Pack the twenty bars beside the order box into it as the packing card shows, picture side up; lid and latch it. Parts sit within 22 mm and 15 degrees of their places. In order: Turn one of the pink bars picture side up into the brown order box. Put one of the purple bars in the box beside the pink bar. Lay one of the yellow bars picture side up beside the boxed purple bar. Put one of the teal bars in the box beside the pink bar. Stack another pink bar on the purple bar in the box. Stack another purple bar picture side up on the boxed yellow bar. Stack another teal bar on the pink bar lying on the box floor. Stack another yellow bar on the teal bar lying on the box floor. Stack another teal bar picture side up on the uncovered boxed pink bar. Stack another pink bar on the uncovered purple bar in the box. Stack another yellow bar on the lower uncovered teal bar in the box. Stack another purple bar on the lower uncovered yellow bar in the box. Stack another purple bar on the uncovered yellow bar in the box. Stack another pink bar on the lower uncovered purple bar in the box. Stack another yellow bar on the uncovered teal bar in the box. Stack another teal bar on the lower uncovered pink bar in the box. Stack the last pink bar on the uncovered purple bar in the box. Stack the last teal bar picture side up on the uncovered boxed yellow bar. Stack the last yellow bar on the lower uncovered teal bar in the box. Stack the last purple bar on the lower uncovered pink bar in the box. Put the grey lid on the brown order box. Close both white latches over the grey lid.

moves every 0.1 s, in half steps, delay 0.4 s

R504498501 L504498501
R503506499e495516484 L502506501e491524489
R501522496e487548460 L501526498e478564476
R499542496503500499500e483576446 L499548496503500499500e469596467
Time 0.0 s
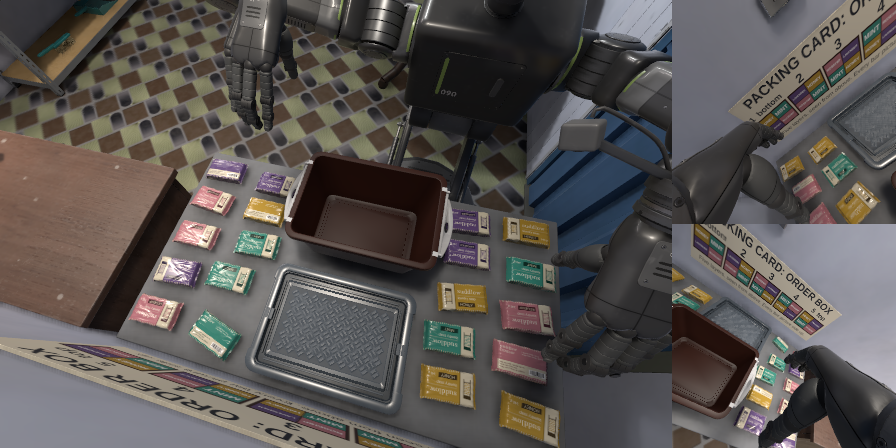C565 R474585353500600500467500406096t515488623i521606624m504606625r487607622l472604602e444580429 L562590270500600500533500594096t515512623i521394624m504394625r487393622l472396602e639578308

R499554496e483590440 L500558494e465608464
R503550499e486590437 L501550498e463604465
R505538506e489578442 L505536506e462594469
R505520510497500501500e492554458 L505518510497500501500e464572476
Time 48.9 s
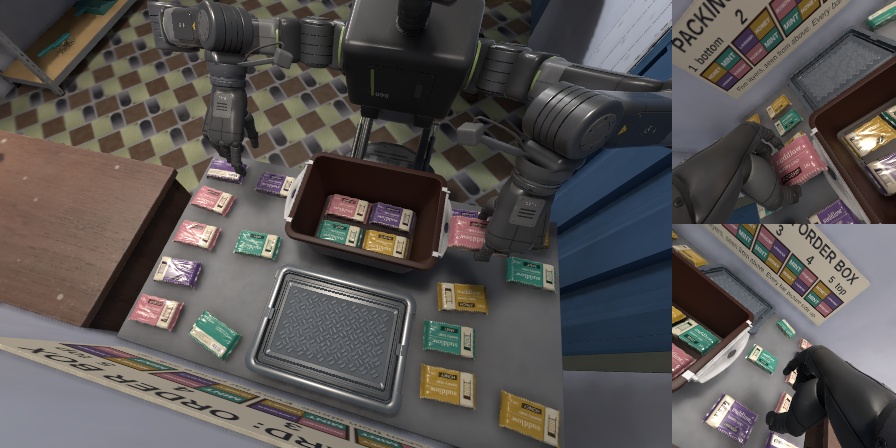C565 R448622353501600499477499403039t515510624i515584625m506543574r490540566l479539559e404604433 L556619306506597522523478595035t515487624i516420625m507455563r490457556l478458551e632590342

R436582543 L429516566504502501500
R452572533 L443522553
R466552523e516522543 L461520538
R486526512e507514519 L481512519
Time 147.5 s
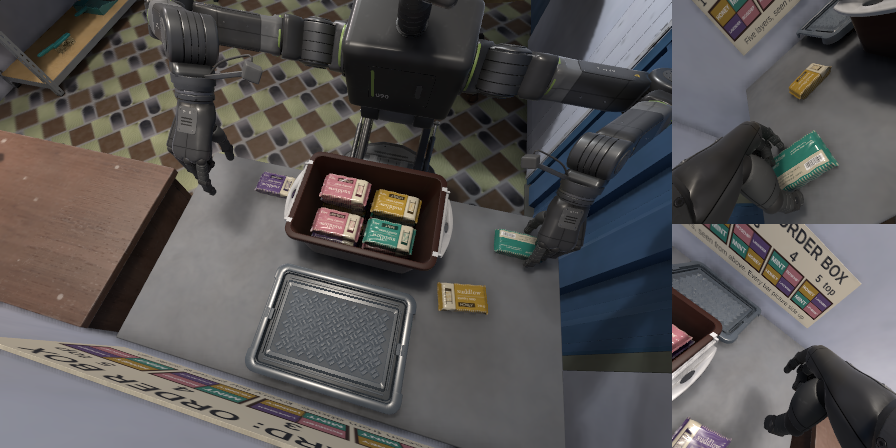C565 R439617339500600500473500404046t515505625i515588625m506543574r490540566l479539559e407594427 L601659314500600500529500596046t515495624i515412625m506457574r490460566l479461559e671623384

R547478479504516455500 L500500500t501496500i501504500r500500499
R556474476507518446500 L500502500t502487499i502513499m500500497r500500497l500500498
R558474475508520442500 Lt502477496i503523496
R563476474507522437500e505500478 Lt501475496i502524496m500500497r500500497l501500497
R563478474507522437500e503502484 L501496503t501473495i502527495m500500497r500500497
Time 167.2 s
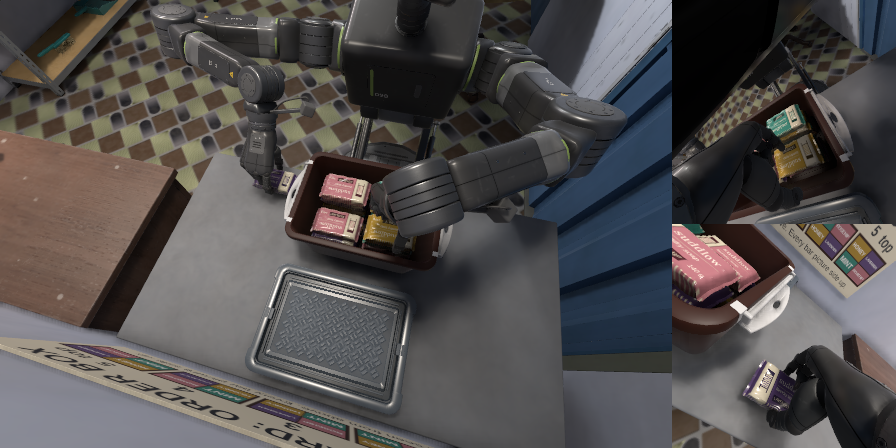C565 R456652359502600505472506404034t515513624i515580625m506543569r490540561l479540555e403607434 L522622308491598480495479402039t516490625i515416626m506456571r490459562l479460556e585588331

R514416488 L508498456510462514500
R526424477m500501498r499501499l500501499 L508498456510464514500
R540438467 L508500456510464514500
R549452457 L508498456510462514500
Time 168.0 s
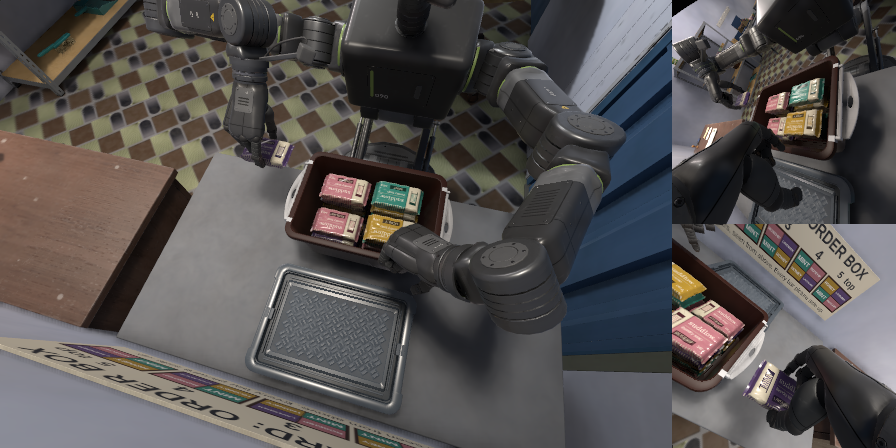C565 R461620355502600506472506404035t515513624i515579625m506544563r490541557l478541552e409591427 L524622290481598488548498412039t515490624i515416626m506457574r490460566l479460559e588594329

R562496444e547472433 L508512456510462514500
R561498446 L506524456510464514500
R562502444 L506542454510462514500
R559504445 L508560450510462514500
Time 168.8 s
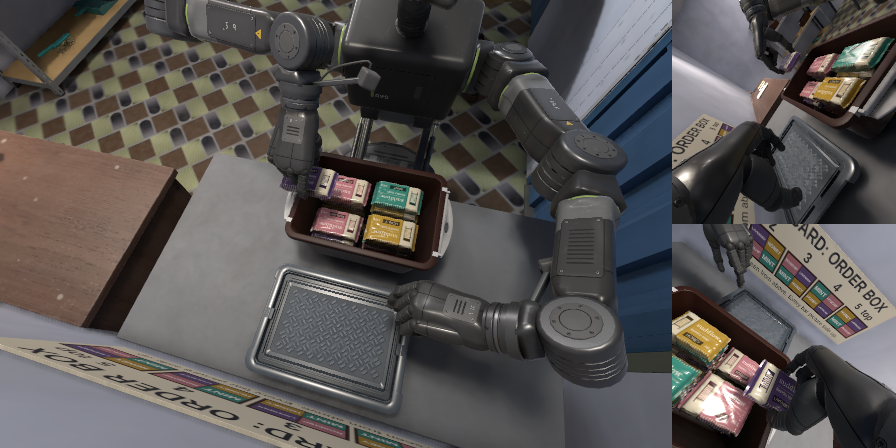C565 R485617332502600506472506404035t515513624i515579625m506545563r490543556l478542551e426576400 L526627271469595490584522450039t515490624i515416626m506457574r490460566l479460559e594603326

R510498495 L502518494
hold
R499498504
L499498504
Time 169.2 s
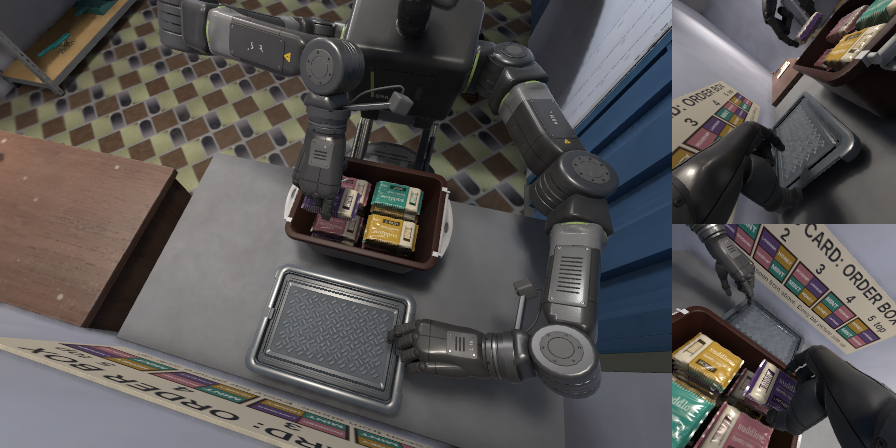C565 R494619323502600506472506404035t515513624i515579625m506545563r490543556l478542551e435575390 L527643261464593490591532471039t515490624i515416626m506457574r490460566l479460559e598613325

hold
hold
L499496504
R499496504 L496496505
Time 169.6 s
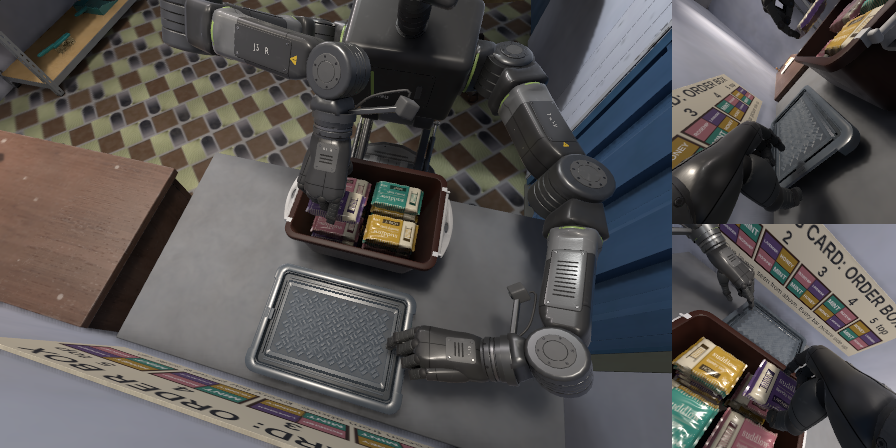C565 R496619322502600506472506404035t515513624i515579625m506545563r490543556l478542551e436574389 L527645260464593489591533474039t515490624i515416626m506457574r490460566l479460559e598615325

hold
hold
hold
R499516502
R500536500
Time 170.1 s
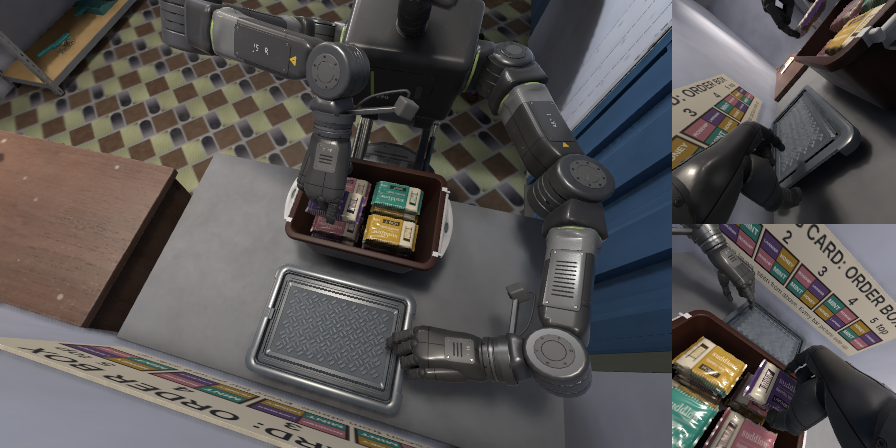C565 R495619322502600506472506404035t515513624i515579625m506545563r490543556l478542551e436574389 L527646260464593489591532474039t515490624i515416626m506457574r490460566l479460559e598615325

R500554500
R500556500
R499550502
R499536502
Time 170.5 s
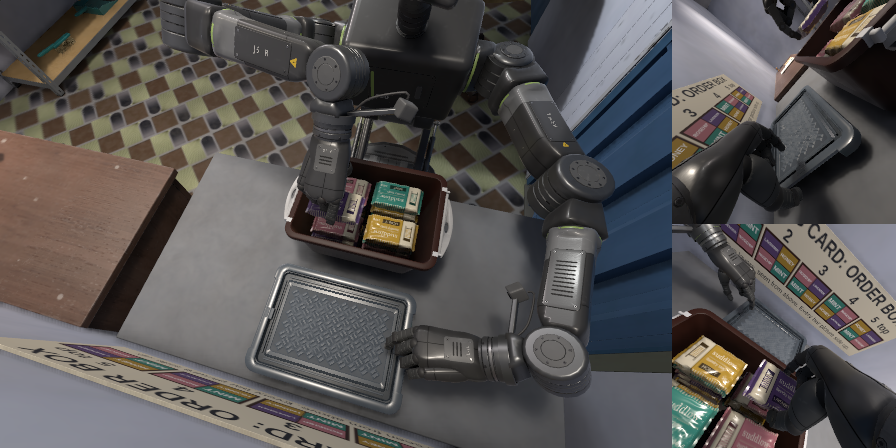C565 R495621322502600506472506404035t515513624i515579625m506545563r490543556l478542551e436575389 L527645260464593489591532474039t515490624i515416626m506457574r490460566l479460559e598615325

R499518504
hold
hold
hold
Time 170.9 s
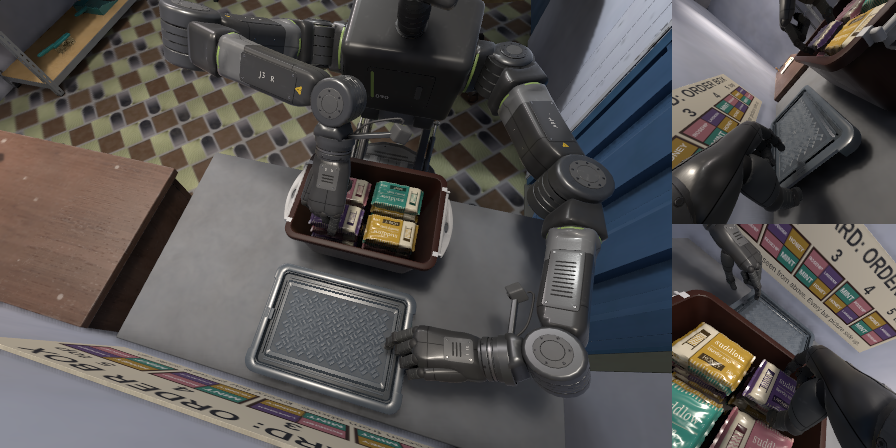C565 R495632322502600506472506404035t515513624i515579625m506545563r490543556l478542551e434579387 L526646260464593489591532474039t515490624i515416626m506457574r490460566l479460559e598615325

Rt500514498i501486498
Rt500501500i500499500
R502494501t500499500i500501500
R500490500t500499500i500501500
R499472502498498499500t500498500i500501500e504486508
R496454501498496499500t500498500i500502500
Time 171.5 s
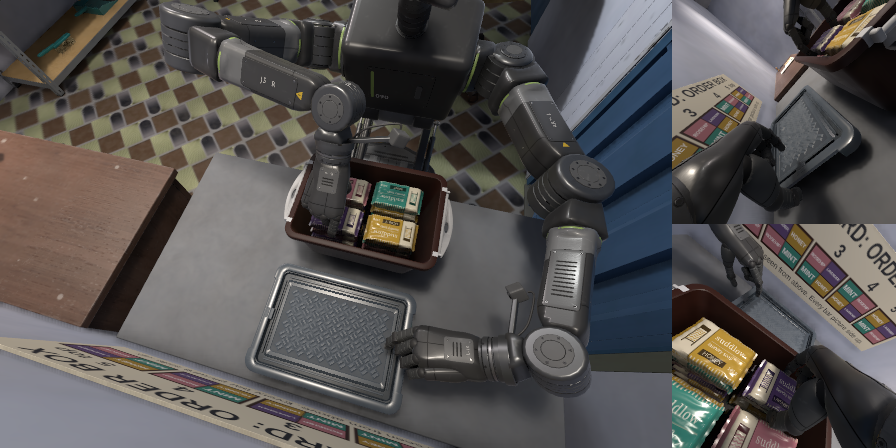C565 R495634322502600506472506404036t515512624i514580625m506545563r490543556l478542551e434581386 L527645260464593489591532474039t515490624i515416626m506457574r490460566l479460559e598615325

R488442490496486501500m500500501r500499501l500500501
R479442479492474499500t501500500m500499505r500498504l500498504
R473460473489466501500t500501500m500498507l500499503
R469484471487464500500m500498508r500499506l501498505
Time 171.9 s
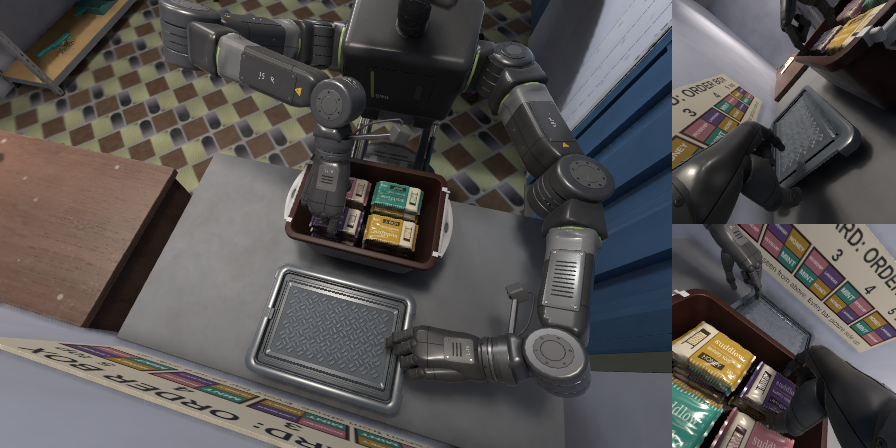C565 R495631321502600505473505404039t515510624i514582625m506545563r490543556l478542551e434579387 L527646260464593489591532474039t515490624i515416626m506457574r490460566l479460559e598615325

R470498469487462500500t500501500m500500506r500499505l500500503
R468498469487462500500r500500504l500500503
R468498469487462500500m500500502r500500502l501500502
R470498469485462500500m500500501r500500502l501500501e474536509
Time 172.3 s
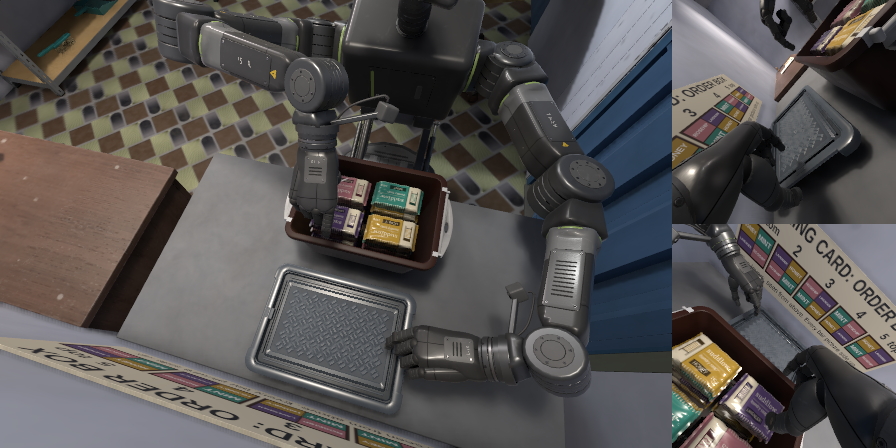C565 R491621317501600500491500400039t515509624i514583625m506544569r490541559l478541554e431579390 L527646260464593489591532474039t515490624i515416626m506457574r490460566l479460559e598615325

R470498469485462500500l501500501e479532508
R470498469487462500500
R468500469487462500500r500500501l500499501
R469498467487462500500
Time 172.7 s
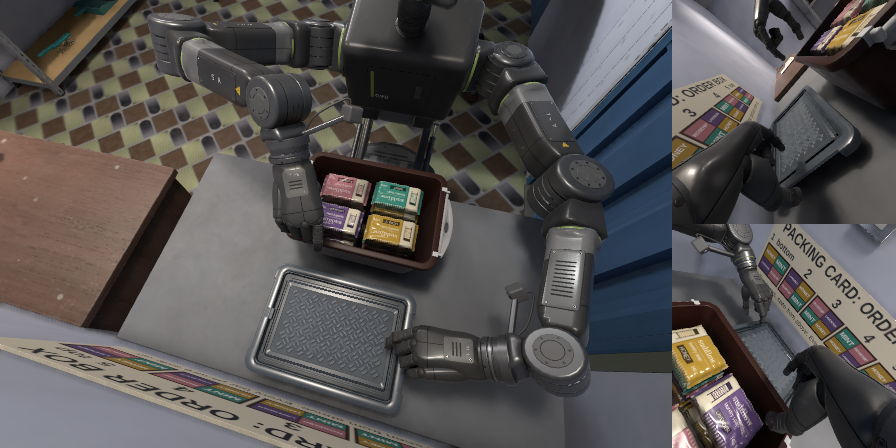C565 R485622310502600492518491402039t515510624i514583625m506543574r490541564l478540558e424587392 L526646260464593489591532474039t515490624i515416626m506457574r490460566l479460559e598615325

R468498469487462500500
R470498469487462500500
R470500469485462500500
R470502468485462501500
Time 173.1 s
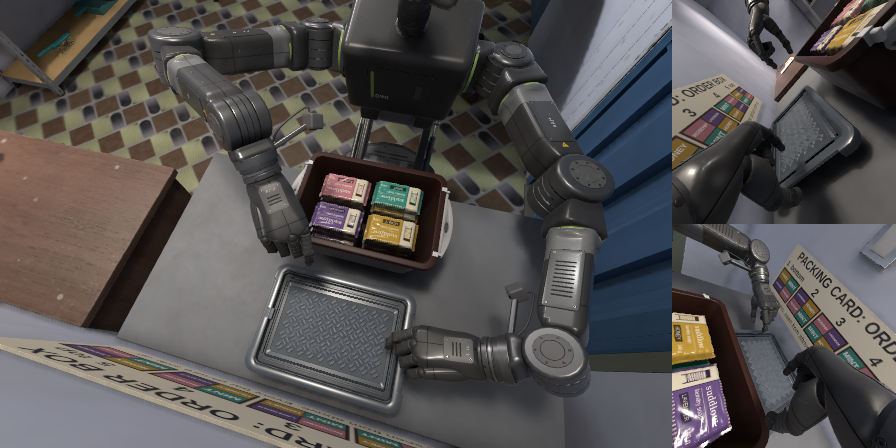C565 R479622302506598484543483412039t515510624i514583625m506544574r490540566l479539559e420594394 L526646260464593489591532474039t515490624i515416626m506457574r490460566l479460559e598615325

R469510467487462502500
R467520466487462502500
R467536464487462500500
R464552461487462500500
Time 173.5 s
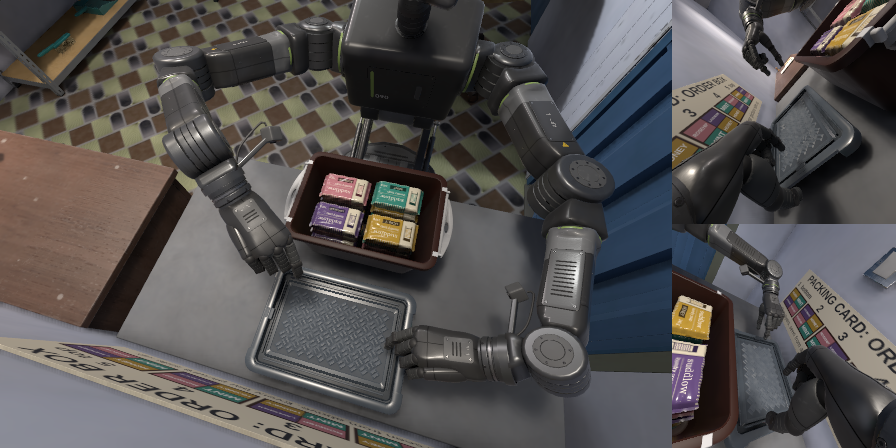C565 R472622295511597477565475428039t515510624i514583625m506544574r490540566l478539559e419602391 L526645260464593489591532474039t515490624i515416626m506457574r490460566l479460559e598615325

R464570461487462502500
R464582461487464502500
R470576469489472501500
R479560479494480500500
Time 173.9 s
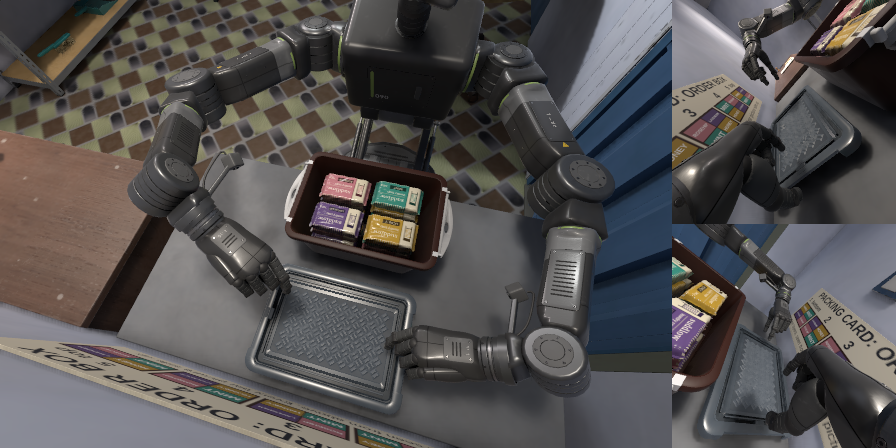C565 R466627288518595473581470450039t515510624i514583625m506544574r490540566l478539559e423610384 L526645260464593489591532474039t515490624i515416626m506457574r490460566l479460559e598615325

R490530493496490501500
R498510499
hold
hold
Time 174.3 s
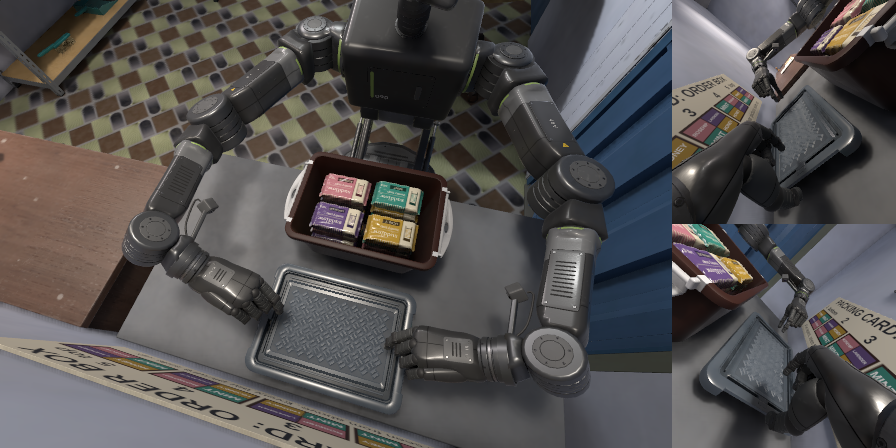C565 R459643280524592470590467471039t515510624i514583625m506544574r490540566l478539559e432619374 L526646260464593489591532474039t515490624i515416626m506457574r490460566l479460559e598615325

hold
hold
hold
R503496505
hold
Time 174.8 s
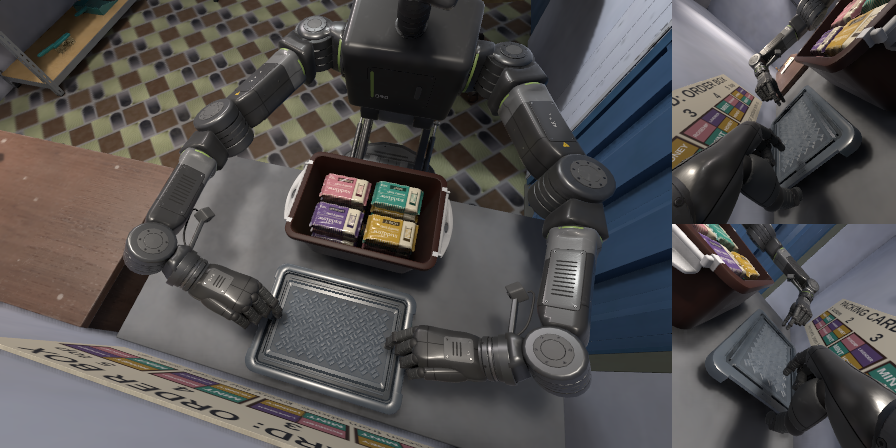C565 R458645279525592470591467474039t515510624i514583625m506544574r490540566l478539559e436620371 L526645260464593489591532474039t515490624i515416626m506457574r490460566l479460559e598615325

R503498505
hold
hold
hold
R498514506502500501500t500505500i501495500e505500497 L498514506502502501500t500495500i500505500
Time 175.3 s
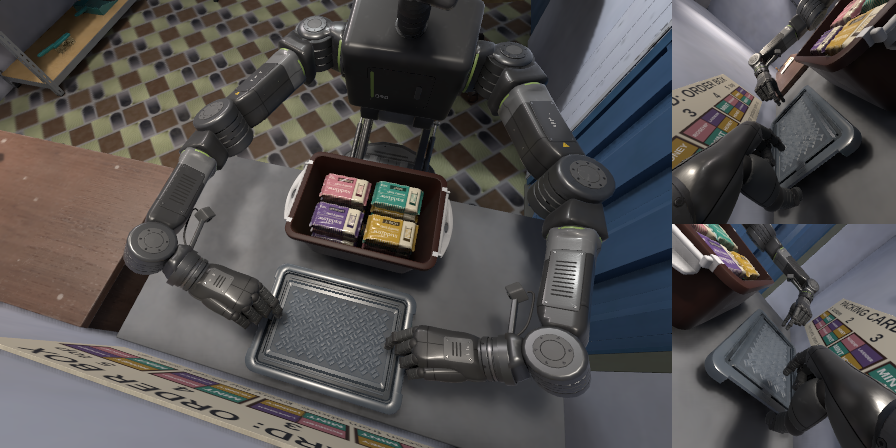C565 R458645279525592470591467474039t515510624i514583625m506544574r490540566l478539559e436620371 L526645260464593489591532474039t515490624i515416626m506457574r490460566l479460559e598615325

R498532508t500511500i501489500 L496532505t500490500i500511500
R498542508503500499500t500511500i500489500 L496542505503502499500t500489500i500511500
R499536504t500503500i500496500 L499536504t500497500i500503500
R501520504t501511498i501489498m500500498r500500498l501500498 L501522504t501489498i501511498m500500498r500500498l500500499
Rt500502500i500498500m500500501r500499500l501500500 Lt500498500i500502500m500500501r499500500l500501501
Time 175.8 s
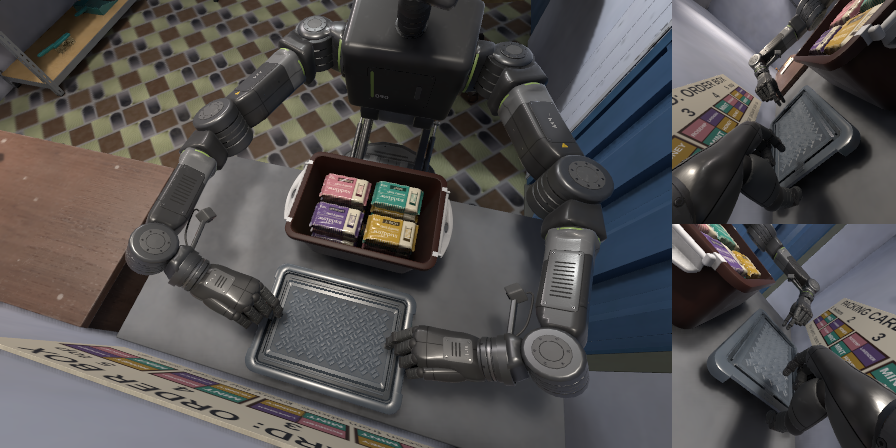C565 R458647279524592471591468474035t515512625i515581625m506544574r490540566l478539559e435620372 L526647260464593490591533474035t515488625i515419626m506457574r490460566l479460559e598615325

Rt500505499i500494499m499500500r500500499 Lt500496499i500506499m500499500r499500500l500501500
Rt499497501i499502501m500500501r500500501 Lt499502501i499498501m500500501r500500501l500500501
Rl500500501
Rt500503500 Lt500497500i500499500
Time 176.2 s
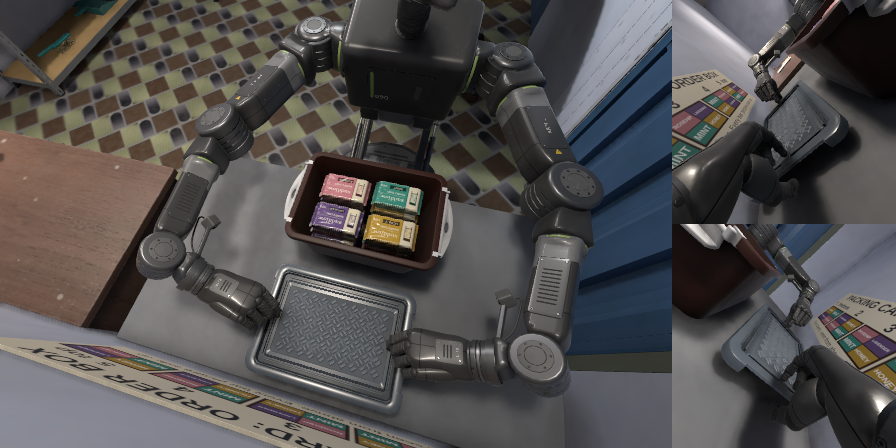C565 R458654280525592471591467474018t515524624i516569625m506544573r490540565l479539558e435624372 L526654260464593491591532474018t515476624i516430625m506457573r490460565l479460559e597620324

R501498503t500510500 Lt500490500
Rt500513500 Lt500487500
Rt500502500i500495499 Lt500496500i500502500
Rt501505498i502486498m500500499r500500498l500500499 Lt501497499i501509499m500500499r500500499l500500499
Rt502512495i503479495m500500497r500500497l500500497 Lt501491496i501517496m500500497r500500497l500500497
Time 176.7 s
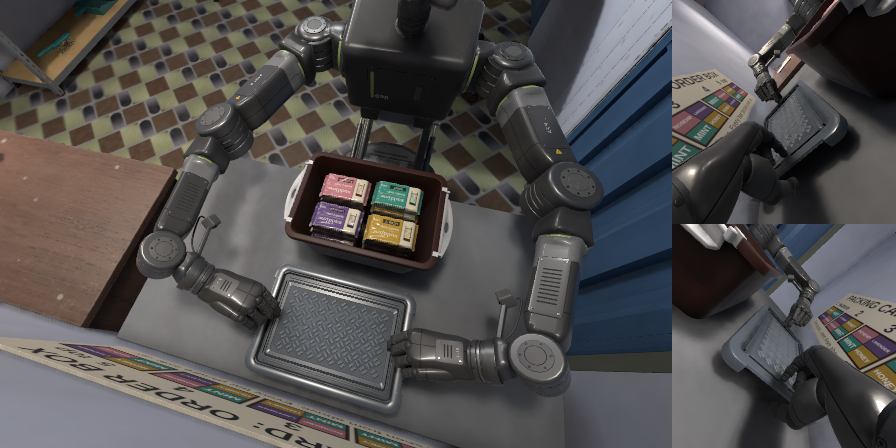C565 R458654280525592471591467474018t515525624i515571626m506543574r490540566l479539560e435624372 L526654260464593491591532474018t515475624i515429626m506457574r490460566l479461560e597620324

Rt501509497i502485497r500500497 Lt502483493i503523493m500500497l501500497
Rt500510497m500500497r500500497l501500497 Lt502483493m500500497r500500497
Rt500511497i502486496m500500497r500500497 Lt501482493m500500497r500500497l501499498
Rt500512496i502485495m500500497r500500497l501501498 Lm500500497l501499498
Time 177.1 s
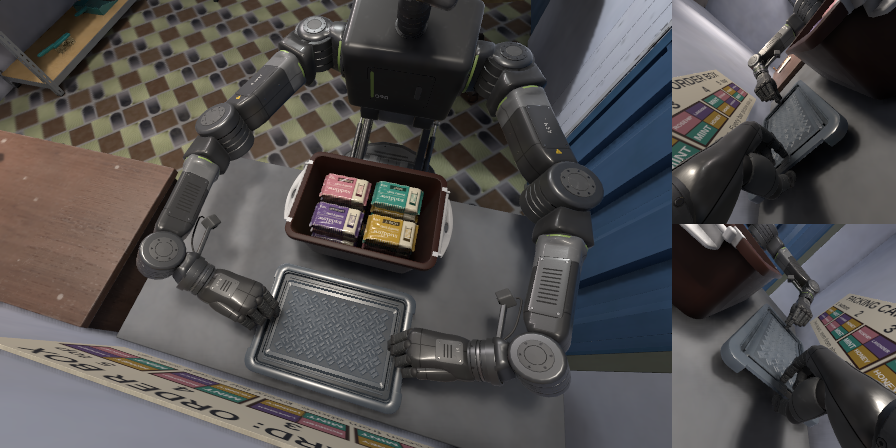C565 R458654280525592471591467474008t515533624i515567626m506543573r490540565l479539559e435624372 L526654260464593491591532474008t515467624i516432625m506457573r490460565l478461559e597620324

Rt501513496i502484495m500500497l500501498 Lm500500497r500500497l500500498
Rt501515495i503482495m500500497r500501498 Lt500483494m500500497l500500498
Rt501516494i503481494l500501498 Lm500500497r500499497l500500498
R499496504t501517494i503480493m500501498r500501498 L503496503
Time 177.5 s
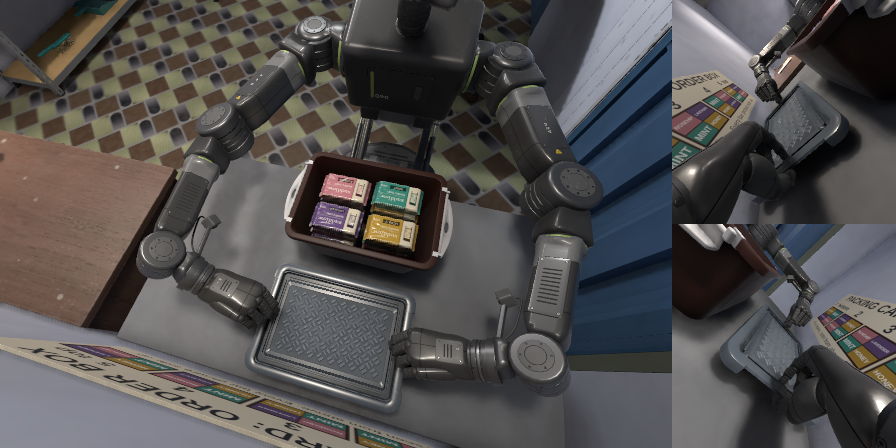C565 R458654280526592471591467474007t516533624i515565626m507543569r490540561l479539555e435624372 L526654260463593491591533474006t516466623i516435625m506457569r490460562l479460556e597620324

R501484504t501518494i503479493m500501498l500501498 L503482503m500499498r500499498l500499498
R501464504 L501464503
R499434504t502519493i504478492m500501498r499501498 L501434503
R499410504 L503412505m500499499r499499499l500499499
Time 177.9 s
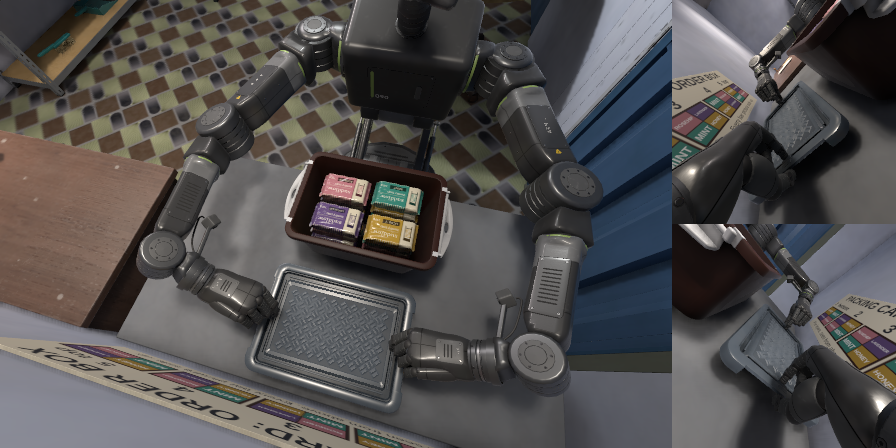C565 R458654280526592471591467474006t516533624i515565625m507544566r490541559l479541553e435624372 L526654260463593491591533474006t516466623i516435625m506457565r490460558l479460553e597620324

R501392504 L505392506
R503386509 L505388510
R509390530e494444511 L510392528r500498499
R517408554t500519493r500501499e454466540 L519408552
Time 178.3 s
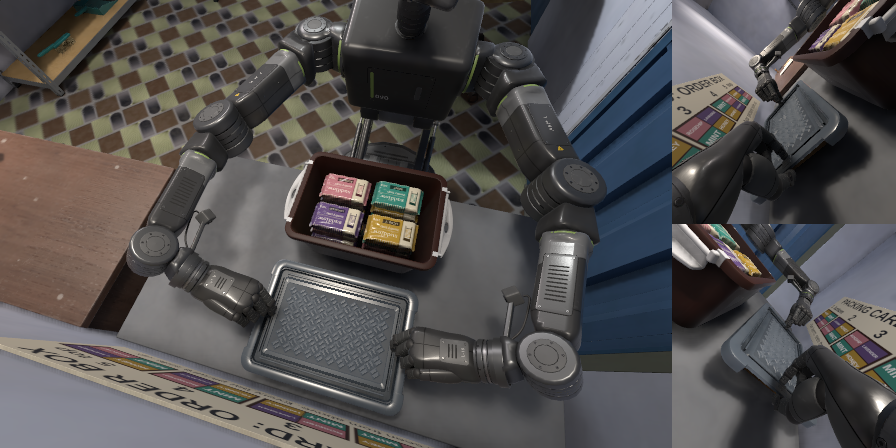C565 R458648280526592471591467474007t516533624i515565625m507545564r490541557l478541552e435621372 L525648260464593491591533474006t516466623i516435625m506456564r490459557l478459552e596617324

R523444574 L527442574
R528476584 L532476586e613502521
R530498591 L534498593e609510526
R534502603 L537504602e607510534
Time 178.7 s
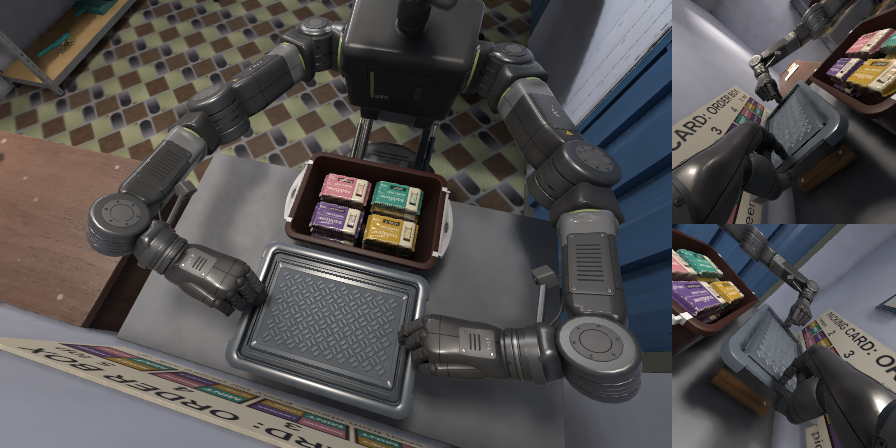C565 R459624282526592471591467474007t516533624i516565625m507545563r490542556l478541551e437609371 L527624263464593491591533474007t516466624i516435625m506455563r490457556l478458551e594606325

R537504615 L540506611e602512541
R538504617 L541504616e596510547
R538504617 L541504616e584510548
R537504615 L540504613e580510553
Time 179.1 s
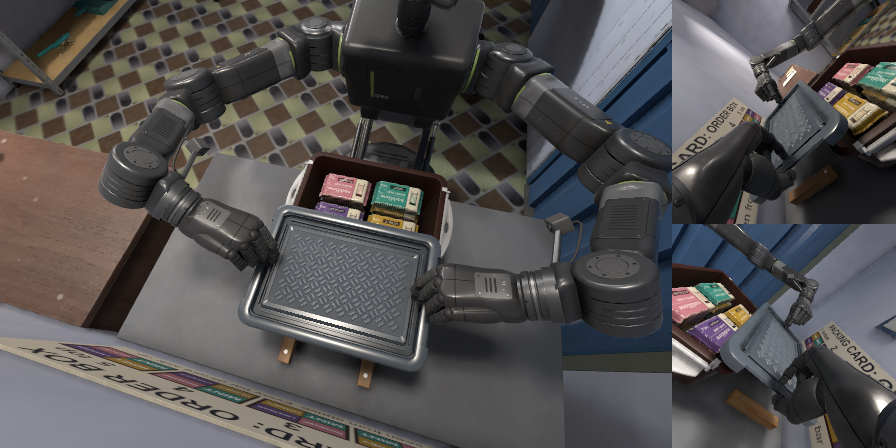C565 R465620299525592471591467474007t516533624i516565625m507545563r490543556l478541551e422611385 L532620280464593490591533474007t516466624i516435625m506455563r490457556l478458551e616605330

R534504605 L536504604e566510548
R528504584 L530504583e552506542
R518502556 L520504555
R510500528 L512502527
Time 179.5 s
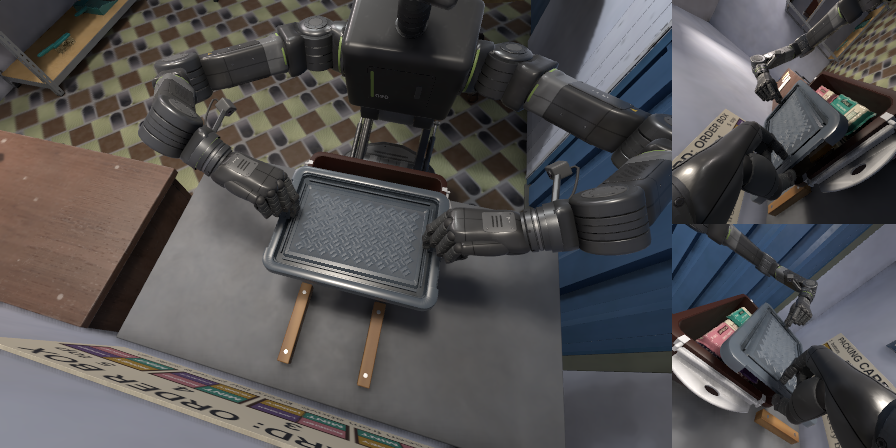C565 R472621322525592471591467474007t516533624i516565625m507545563r490543556l478541551e410614402 L540621302464593490591533474007t516466624i516435625m506455563r490457556l478458551e636607339

hold
hold
hold
R499504504 L500504500
